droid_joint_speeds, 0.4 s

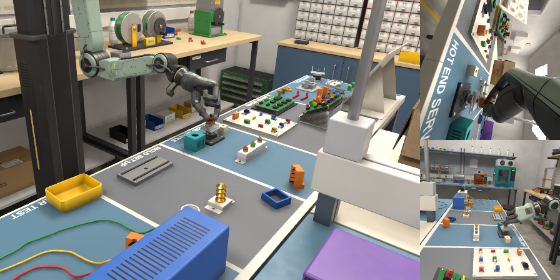R joints 9 1 106 -10 -39 -56, 663 -151 965, 47 -71 -53, 85 51 7, 0, tips 20 44 147, 21 71 150, 8 55 76, -14 52 67. Torso joints 728. Camera 1037 -1266 1412, -29 86 -41, 94 34 6

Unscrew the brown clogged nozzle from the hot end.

[0.04, -0.01, 0.00, 0.12, 0.03, -0.12, 0.98, -0.012, -0.107, 0.049, -0.025, 0.125, 0.070, 0.000, 0.000, 0.000, 0.000, 0.000, 0.000, 0.000]
